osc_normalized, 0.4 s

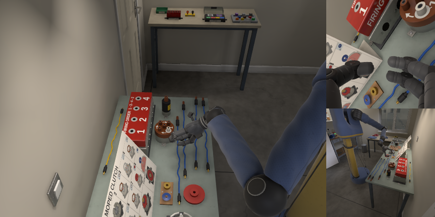R 324 -776 147, 42 -58 -70, -73 24 -64, 23, tips 0 -24 159, 15 22 160, -15 22 160. Base. Camera 1105 -270 1193, -60 -44 -66, -59 81 -1

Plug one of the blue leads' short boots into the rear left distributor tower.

[-0.062, 0.185, -0.180, 0.214, 0.035, -0.350, 0.69, 0.000, 0.000, 0.000, 0.000, 0.000, 0.000, 0.000, 0.000, 0.000, 0.000, 0.000, 0.000]
